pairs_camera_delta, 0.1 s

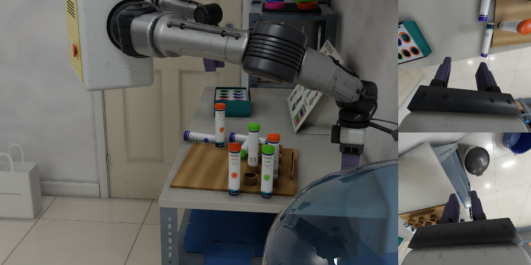R 357 78 1310, 1 94 34, -28 33 -90, 26. L 54 -229 1897, 13 95 28, -49 31 -82, 53. Base. Camera 1528, 0 -94 -34

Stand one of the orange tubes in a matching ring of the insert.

R: position x=+0 y=+0 z=+0 | L: position x=+2 y=+22 z=-49 rotation rx=-0.5 ry=-7.3 rz=-3.2
